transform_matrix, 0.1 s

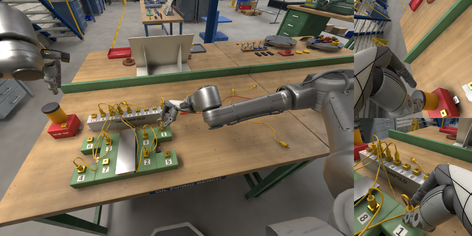R 547 -14 84, -18 50 -85, 91 41 4, 1, tips 16 37 135, 17 62 136, 7 48 67, -11 47 60. L 623 352 253, -5 30 -95, -98 -18 0, 13, tips 15 -30 134, 17 -71 135, 7 -47 80, -11 -43 71. Base. Head -9 46. Camera 135 -12 538, 69 -11 -72, -15 -99 0
right matrix: -0.363 0.913 -0.185 0.547 0.765 0.406 0.500 -0.014 0.532 0.040 -0.846 0.084; gripper: 0.001; thumb: 0.016 0.037 0.135; index: 0.017 0.062 0.136; middle: 0.007 0.048 0.067; ring: -0.011 0.047 0.060
left matrix: 0.171 -0.984 -0.052 0.623 -0.937 -0.179 0.300 0.352 -0.304 -0.002 -0.953 0.253; gripper: 0.013; thumb: 0.015 -0.030 0.134; index: 0.017 -0.071 0.135; middle: 0.007 -0.047 0.080; ring: -0.011 -0.043 0.071
base: 0.000 0.000 0.000
head: -0.151 0.801

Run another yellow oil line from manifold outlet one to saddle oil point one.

right matrix: -0.363 0.913 -0.185 0.547 0.766 0.405 0.499 -0.014 0.531 0.039 -0.846 0.081; gripper: 0.000; thumb: 0.024 0.060 0.127; index: 0.021 0.039 0.127; middle: 0.007 0.048 0.068
left thumb: 0.016 -0.030 0.134; index: 0.016 -0.071 0.135
